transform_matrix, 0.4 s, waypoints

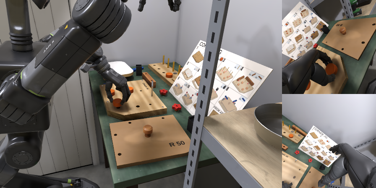R 492 -78 433, 0 0 -100, 100 0 0, 96, tips 15 -12 123, 21 106 124, 4 106 125, -13 107 122, -28 104 102. L 349 -24 67, 0 0 -100, -87 50 0, 32, tips 15 -22 124, 24 -69 126, 6 -69 125, -10 -43 56, -22 -41 51. Base. Camera 219 -761 492, 27 84 -47, 95 -30 1
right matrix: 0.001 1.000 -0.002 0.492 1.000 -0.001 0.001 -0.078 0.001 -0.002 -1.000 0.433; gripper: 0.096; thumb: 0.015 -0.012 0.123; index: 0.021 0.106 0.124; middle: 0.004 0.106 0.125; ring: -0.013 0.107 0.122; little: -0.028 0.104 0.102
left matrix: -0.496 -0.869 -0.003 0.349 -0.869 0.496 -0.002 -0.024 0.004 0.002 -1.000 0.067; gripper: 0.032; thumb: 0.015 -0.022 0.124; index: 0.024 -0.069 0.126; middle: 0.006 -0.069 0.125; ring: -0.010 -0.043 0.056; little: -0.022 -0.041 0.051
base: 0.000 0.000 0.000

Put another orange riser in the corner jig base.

right matrix: 0.000 1.000 -0.002 0.492 1.000 0.000 0.000 -0.078 0.000 -0.002 -1.000 0.433
left matrix: -0.495 -0.869 -0.003 0.351 -0.869 0.495 -0.002 -0.023 0.003 0.002 -1.000 0.064; gripper: 0.017; thumb: 0.017 -0.043 0.119; index: 0.022 -0.057 0.123; middle: 0.006 -0.059 0.122; ring: -0.010 -0.044 0.056; little: -0.021 -0.041 0.051
